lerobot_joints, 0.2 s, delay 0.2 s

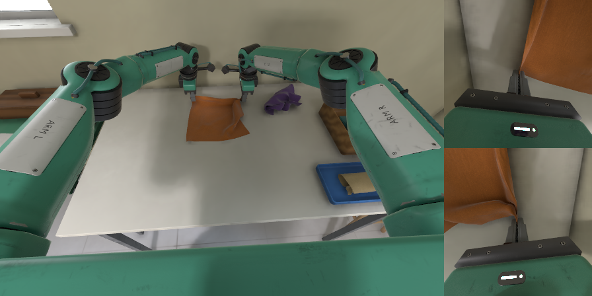R joints 91 8 -120 40 -68 66 -62, 820 -139 27, 11 1 -99, 99 1 11, 2. L joints 88 3 -114 34 106 -69 -60, 825 93 35, 12 0 -99, -99 -1 -12, 2. Torso joints 571. Head -3 53. Camera 131 -4 573, 60 -3 -80, -5 -100 0
{"right_j1.pos": 90.7, "right_j2.pos": 8.0, "right_j3.pos": -120.1, "right_j4.pos": 39.6, "right_j5.pos": -68.2, "right_j6.pos": 65.5, "right_j7.pos": -62.2, "right_grip.pos": 2, "left_j1.pos": 88.5, "left_j2.pos": 2.6, "left_j3.pos": -114.0, "left_j4.pos": 33.7, "left_j5.pos": 105.9, "left_j6.pos": -69.3, "left_j7.pos": -59.7, "left_grip.pos": 2, "t1.pos": 570.6, "pan.pos": -2.8, "tilt.pos": 52.9}

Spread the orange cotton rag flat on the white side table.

{"right_j1.pos": 90.2, "right_j2.pos": 7.8, "right_j3.pos": -119.5, "right_j4.pos": 39.0, "right_j5.pos": -69.7, "right_j6.pos": 65.5, "right_j7.pos": -73.9, "right_grip.pos": 1, "left_j1.pos": 87.8, "left_j2.pos": 1.7, "left_j3.pos": -113.7, "left_j4.pos": 31.2, "left_j5.pos": 105.9, "left_j6.pos": -69.5, "left_j7.pos": -60.8, "left_grip.pos": 0, "t1.pos": 570.6, "pan.pos": -2.8, "tilt.pos": 52.9}
